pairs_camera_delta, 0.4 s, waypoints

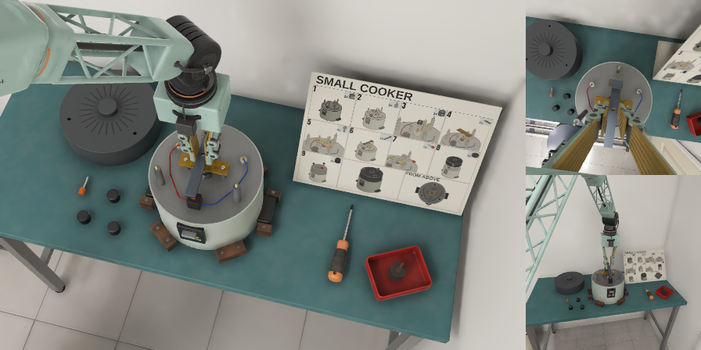R -126 -49 1285, -1 44 90, 97 21 -9, 21. Base. Camera 2141, 0 -44 -90

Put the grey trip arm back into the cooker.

position x=-1 y=+1 z=+3 rotation rx=+0.1 ry=+0.6 rz=-0.3 grip=-21 | base forward=+0 left=+0 turn_left=+0.0
